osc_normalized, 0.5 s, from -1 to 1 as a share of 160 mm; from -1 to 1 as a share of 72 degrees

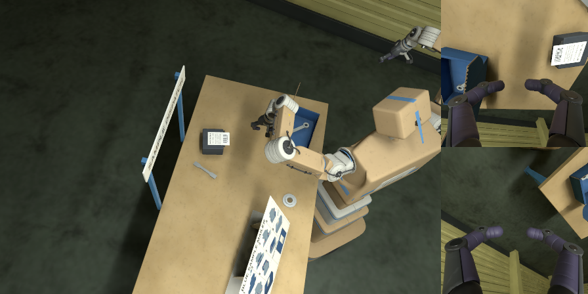R 418 -317 1151, 26 9 -96, -2 100 9, 34, tips 0 -26 131, 0 25 131. L 362 402 1042, 14 -1 -99, 50 86 6, 30, tips 0 24 130, 0 -23 130. Base. Camera -270 1025 2525, 38 -24 -89, -43 -90 6

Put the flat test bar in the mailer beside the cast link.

[0.001, 0.002, 0.000, -0.002, 0.000, 0.000, 0.46, 0.000, 0.000, 0.000, 0.000, 0.000, 0.000, 0.143, 0.628, -0.363, -0.023, -0.024, 0.281, 0.53, 0.000, 0.000, 0.000, 0.000, 0.000, 0.000, 0.000, 0.000, 0.000]
